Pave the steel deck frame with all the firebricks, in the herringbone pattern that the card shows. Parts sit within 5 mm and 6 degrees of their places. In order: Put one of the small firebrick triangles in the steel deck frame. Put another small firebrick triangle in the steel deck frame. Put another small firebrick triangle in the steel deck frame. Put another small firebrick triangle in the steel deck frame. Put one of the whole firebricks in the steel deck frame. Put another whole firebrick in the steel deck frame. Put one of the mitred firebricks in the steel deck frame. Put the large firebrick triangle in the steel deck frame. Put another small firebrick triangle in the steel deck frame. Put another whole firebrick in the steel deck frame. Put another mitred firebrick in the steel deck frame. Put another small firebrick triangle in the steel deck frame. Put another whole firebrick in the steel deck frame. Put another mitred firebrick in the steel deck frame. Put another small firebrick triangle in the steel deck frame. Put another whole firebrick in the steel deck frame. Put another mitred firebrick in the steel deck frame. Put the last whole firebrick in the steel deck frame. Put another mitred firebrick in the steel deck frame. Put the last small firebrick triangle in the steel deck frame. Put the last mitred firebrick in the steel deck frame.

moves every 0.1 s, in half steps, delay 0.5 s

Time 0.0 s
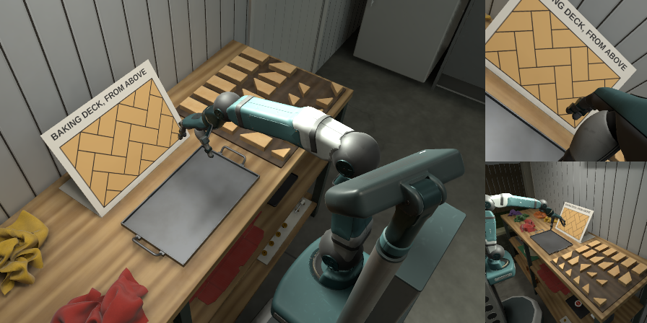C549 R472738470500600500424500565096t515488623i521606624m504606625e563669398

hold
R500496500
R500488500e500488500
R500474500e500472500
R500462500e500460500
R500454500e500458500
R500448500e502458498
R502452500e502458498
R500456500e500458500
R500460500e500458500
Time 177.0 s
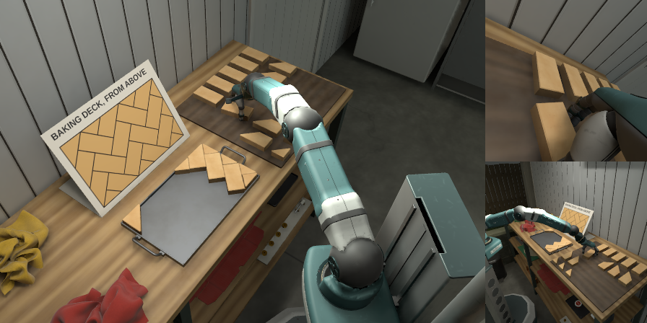C549 R504772546497600501473499596073t516503624i521591625m504590625e542689439

R502498500497520514500
R502498500497512508500t501500501
Ri500501500
hold
hold
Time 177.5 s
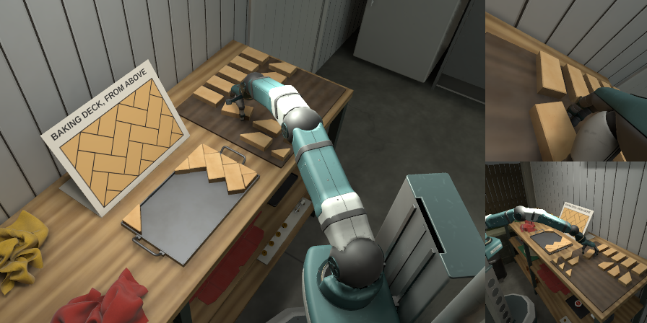C549 R504772546498600501472498596072t514503624i522590625m504590625e542689439

R500500500501508506500t500504500i499495500m500495500
R500500498503516514500t500503500
R502500498504524520500t500503500
R504500496504530528500t500499500i500499500m500499500
R504500496505536535500t500504500i500497500m500499500
R504502496505536537500t500503500i500499500
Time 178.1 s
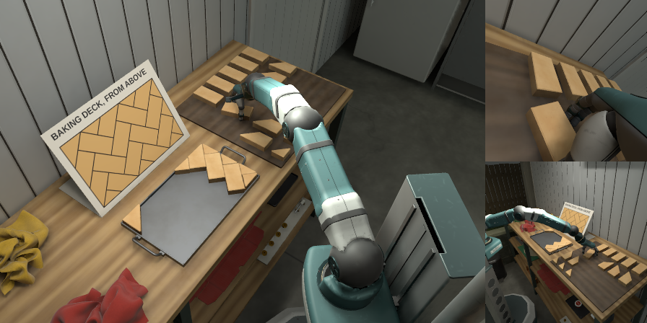C549 R504772546493600500479499598072t515503625i522590625m504590625e542688439

R504502496505534537500i500497500m500498500
R504504496505530535500t500499500i500501500m501500500
R504502496504524528500t500500499m500501500
R504502498502516520500m500501500
R502500500501508510500t500501500
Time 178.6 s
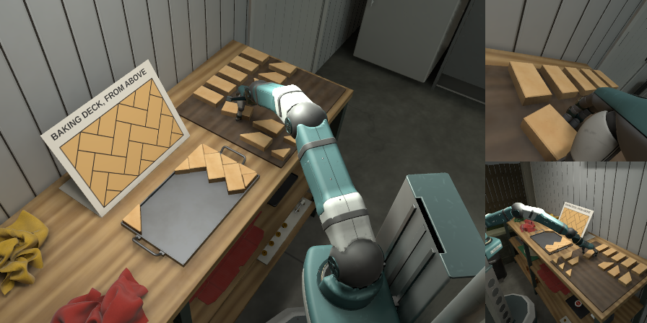C549 R504772545472596508504493600064t515506625i521585625m504585625e544683438

hold
R500500500
hold
Rt500505500i500495500m500495500
hold
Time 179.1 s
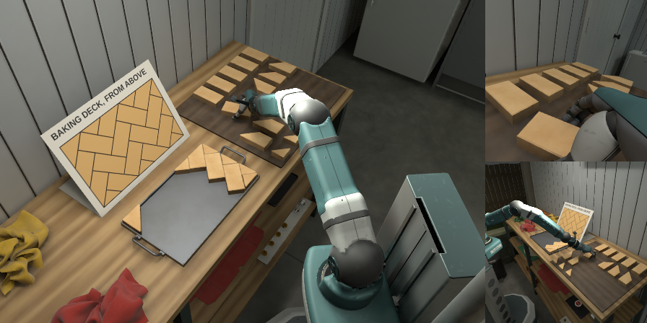C549 R504772545450584521530494595061t515509624i521585625m504585625e545680437

Ri500495500m500495500
Rt500504500i500495500m500495500
Rt500499500i500495500m500495500
Ri501500500m500495500
Rt500505500i500497500m500499500
Rt501516498i500492499m500497499
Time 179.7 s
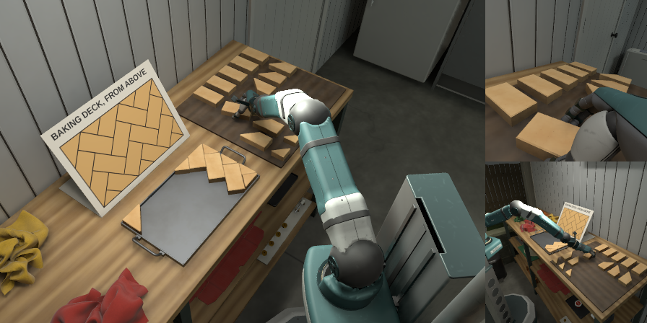C549 R504772545449583522531494595053t515513625i521580625m504581625e545680437

Rt502525496i499486498m500494498
Rt502524495i500485497m500493498
Rt502525495i500483497m500491498
R500492500
R500484500m500491498
R500466500
R500454500
R500450500
R500458498
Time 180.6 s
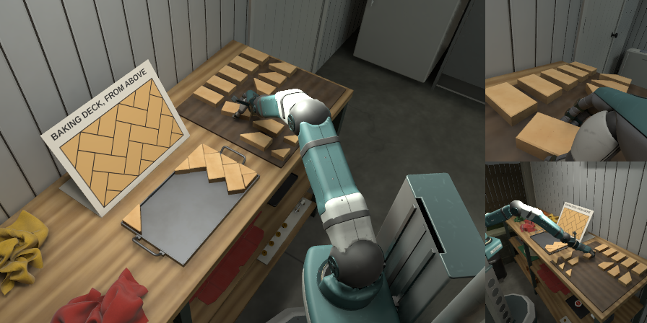C549 R504772545449584522531494595048t515515624i521577625m505578625e545680437

R500474498
hold
R500496500
hold
R500496500
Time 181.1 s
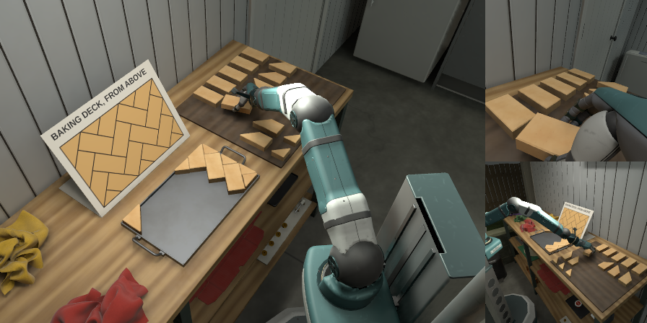C549 R504762545449583522531494595048t515515624i521577625m504577625e545675435

hold
R497498492
R492498479500498500500
R483498460500496500500
R475500440500492500500
R465498419500490498500
